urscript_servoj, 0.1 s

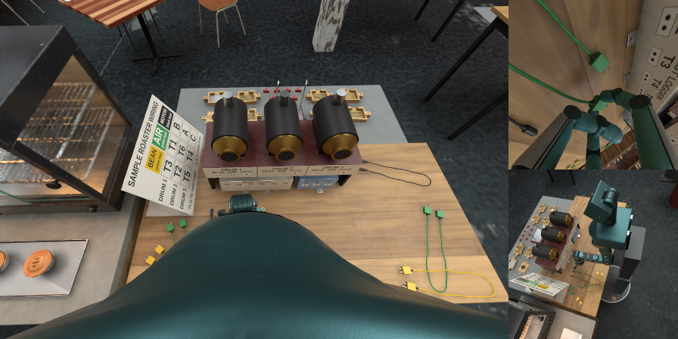R joints -6 -12 112 6 -104 55, 350 -26 48, 36 -40 -84, 56 -62 54, 31, tips 0 30 106, 18 11 151, -17 10 150. Torso joints 835. Base. Head -3 60. Camera 96 -3 852, 50 -2 -87, -5 -100 0
servoj([-0.0981, -0.2104, 1.9614, 0.1040, -1.8237, 0.9587])
rq_move(202)
set_thumb([0.000, 0.030, 0.106])
set_index([0.018, 0.011, 0.151])
set_middle([-0.017, 0.010, 0.150])
set_torso([0.835])
set_base([0.000, 0.000, 0.0000])
set_head([-0.0496, 1.0520])

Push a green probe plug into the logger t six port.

servoj([0.0898, -0.1989, 2.0005, 0.0492, -1.8981, 0.5357])
rq_move(227)
set_thumb([0.000, 0.029, 0.106])
set_index([0.003, 0.002, 0.143])
set_middle([-0.003, 0.002, 0.143])
set_base([0.000, 0.000, -0.0002])
